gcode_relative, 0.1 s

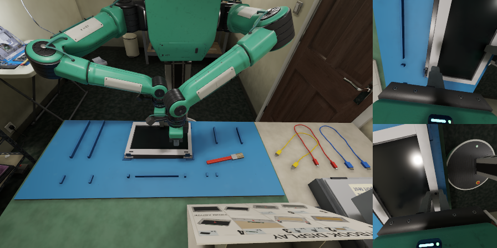R 400 -126 33, -1 0 -100, -99 10 1, 20. L 572 -69 88, 1 1 -100, -100 10 0, 0. Base. Camera 989 -106 640, -68 12 -72, 13 99 5

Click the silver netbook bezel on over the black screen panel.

T1 G91 G1 X0.3 Y0.4 Z-1.8 A0.0 B0.0 C0.0 S0.0
